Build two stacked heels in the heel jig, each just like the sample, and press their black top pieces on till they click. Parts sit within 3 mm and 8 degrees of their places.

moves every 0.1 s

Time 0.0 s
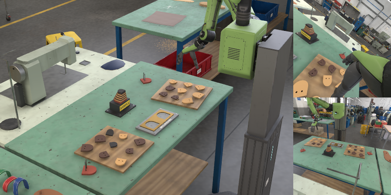C530 R555772819500600500414500551096t515488623i521606624m504606625r487607622e598658830

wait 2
Ri501500500r500489501
Ri502500500m501500500r500458494
Ri502500500m502500500r502437467
Rm502500500r503450448
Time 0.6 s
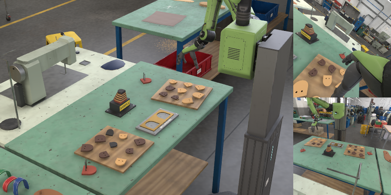C530 R555772819500600500414500551096t515488623i523605624m505606625r488562613e598658830

Rr502479458
Rr501496480
Rr500499493
Rr500500495
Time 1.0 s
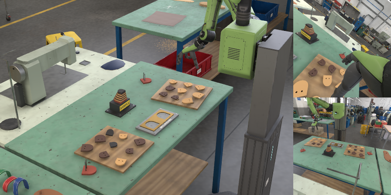C530 R555772820500600500414500551096t515488623i523606624m506606625r490539570e598658830

Rr500501496 B500500504
B500500516
B500500532
R498500499 B500500547
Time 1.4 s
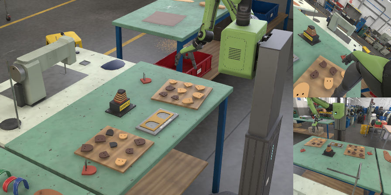C530 R551772817500600500412500547096t515488623i523606624m506606625r490540566e593658829

B500500558
B500500566
R499500499 B500500570
B500500571
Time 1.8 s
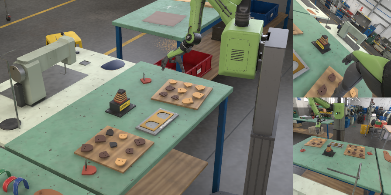C530 R531772802500600500404500530096t515488623i523606624m506606625r490540566e570657822

B500500567
B500500560
B500500549
B500500535
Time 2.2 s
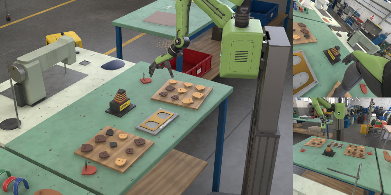C530 R515772785500600500401500512096t515488623i523606624m506606625r490540566e550657811

R502499501 B500500519
hold
R501500502
hold
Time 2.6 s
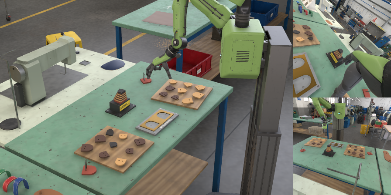C530 R513772782500600500400500508096t515488623i523606624m506606625r490540566e547658810

R500500500
hold
hold
hold
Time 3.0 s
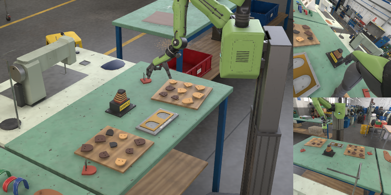C530 R513772782500600500400500509096t515488623i523606624m506606625r490540566e547658810

R496500509501501502500t500503501i500494501m500497500
R492500520502503504500t500511501i500485501m500488500
R492504536503507506500t500512501m500488500
R495509550504511507500t500511500i501496500m500489500
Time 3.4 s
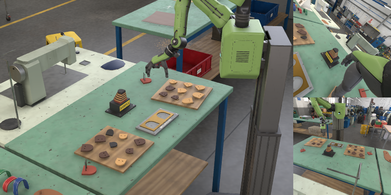C530 R510773791495600503401494514082t515497625i523592625m506596625r490540566e554661818

R500511558505513507500t500504500i501499500m500495500
R504509559505513507500t500504500i500497500m500498500
R507508558505514506500t500501500i500498500m500499500
R510507557506516506500
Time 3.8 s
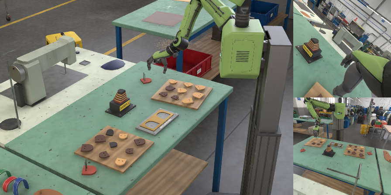C530 R511777817486598511407483532073t515503624i524590625m506592625r490540566e575675833

R511506557506517506500i500501500
R512505558505517506500
R514505558505517506500
R517505557505518506500
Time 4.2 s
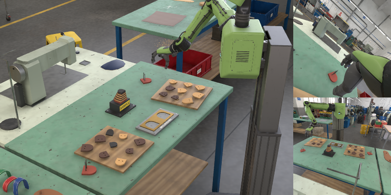C530 R516780842482596523420472553073t515503624i524591625m506591625r490540566e595690839

R518505556505519506500
R518506556505520505500
R517508556505522505500
R515509555504524504500
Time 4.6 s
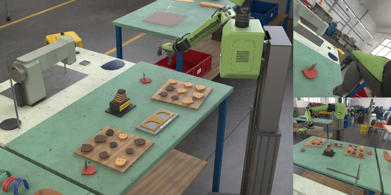C530 R525783867484592535441463572073t515503624i524591625m506591625r490540566e611709837

R509512550502524502500
R502512544500523501500
R489512530496520499500
R475510514493515497500
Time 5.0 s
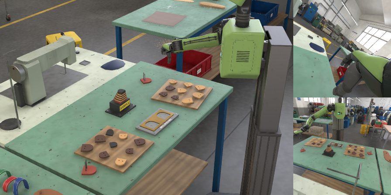C530 R526790886496593537469464588073t515503624i524591625m506591625r490540566e606737827

R464510497490509497500
R457509483488503497500
R453508472488498498500
R453509466488495499500
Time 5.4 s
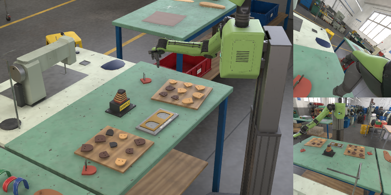C530 R508796879502598520473482595073t515503624i524591625m506591625r490540566e583748816

R459515466489494499500
R469526471491495500500
R480532480493496501500
R491530491495498501500
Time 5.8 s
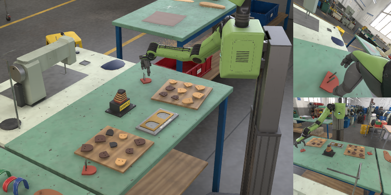C530 R494806866502600506466495594073t515503624i524591625m506591625r490540566e569750807

R498521498498499501500
R500510500
hold
hold
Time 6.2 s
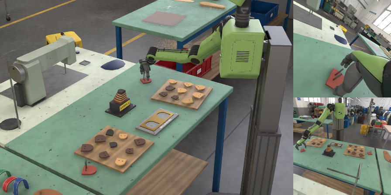C530 R494812865501600503465497594073t515503624i524591625m506591625r490540566e567750806

hold
hold
R501510499499500501500
R501520498498500502500
R501520498
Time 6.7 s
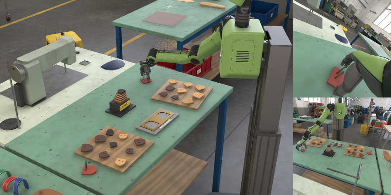C530 R494816865500600502465498594073t515503624i524591625m506591625r490540566e566751805

R500514499499499502500
R500508499
hold
hold
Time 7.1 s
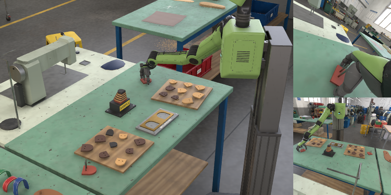C530 R494819865498600501464498593073t513503624i524591625m506591625r490540566e564750804

hold
Rt503505500i500496500m500496500
Rt503506500m500495500
Ri500495500
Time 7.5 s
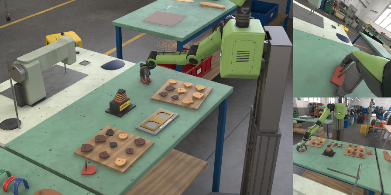C530 R493819865498600501464498593070t513503624i524588625m506589625r490540566e564750804

R503504501t502507501i500495500m500495500
Rt502507501i500495500m500495500
Ri500495500m500495500
Ri500495500m500495500
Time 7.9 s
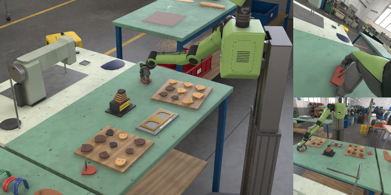C530 R493819864498600501464498593064t512504624i524582625m506584625r490540566e564750804

Ri500495500m500495500
Ri500495500m500495500
Ri500495500m501495500
Rt503502500i500495500m501496500
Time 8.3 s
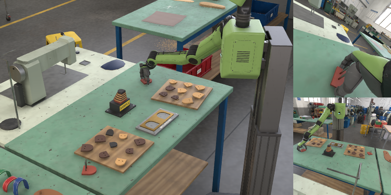C530 R493819864498600501464499593059t512504624i524576626m506578625r490540566e564750804

Ri500499500m500496501
Rm500496501
Rm500495501
Rt502506501i500498500m500499500
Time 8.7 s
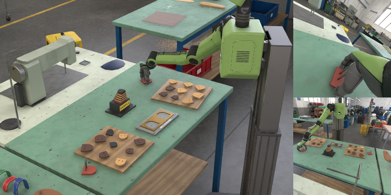C530 R493819865497600502464498593058t514503624i524576626m507576626r490540566e565750804

Rt501511501i499495499m499497499r500500498
Rt500517500i499492499m499495498r500500497
Rt499518499m500494498r500500497
R503503501t500518499m500494498r500500497
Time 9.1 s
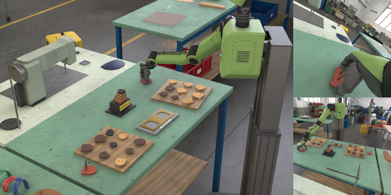C530 R493819864498600501464498593055t513505624i523574626m506575625r490540563e564750804

R504499501501500499500i500492498r500500497
R506492504502500499500r500500497
R517480512505502499500m500493499r500500497
R529471519508503499500
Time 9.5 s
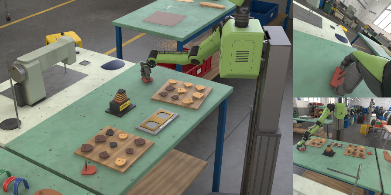C530 R496815867499600504466496594055t513505624i524574625m507575625r490540560e569752806

R541475525510502497500i499492499r500501497
R548484527511502497500
R553491525511500496500
R555494520511498495500t500517500m499493498r500501499
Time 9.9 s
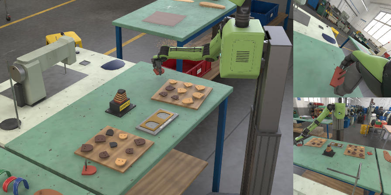C530 R516807878504598520467482593055t513505624i524575625m507576626r490541557e590750815

R557496512510496494500
R557497503509493493500
R553498490507488492500
R545498479504485491500
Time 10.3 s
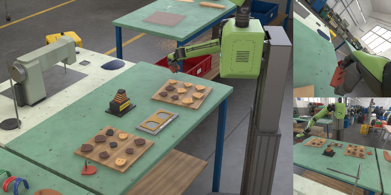C530 R541805880510593534455473585055t512505624i524575625m506576625r490542556e614738825

R535498465501482490500
R525498454497479489500
R514499445494478489500
R505499442493478490500
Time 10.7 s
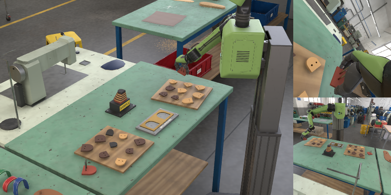C530 R551803863513592536428484568055t512505624i524575625m506576625r490542556e618712835

R504501450493483492500
R507504465494490494500
R507504482496496497500
R504502494498499499500
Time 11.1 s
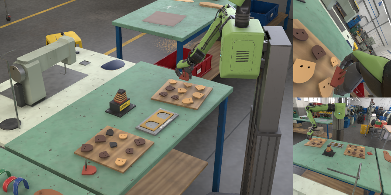C530 R553804846515594531416496555055t512505624i524575625m506576625r490542556e611703838

hold
hold
hold
R500497500e493492501
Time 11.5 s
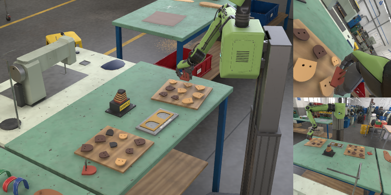C530 R553804846516594530416496555055t512505624i524575625m506576625r490542556e610702838

R500490500e493485501
R500482500e494479501
R500476500e489472501
R501471500e488470501
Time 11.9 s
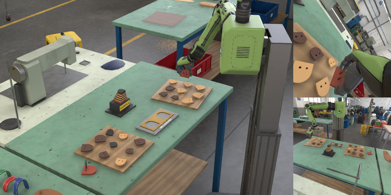C530 R553797846516594530417496555055t512505624i524575625m506576625r490542556e606693839

R501472499e493474501
R501475500499499500500e498477500
R502476501e499478500
R502476501e500478500
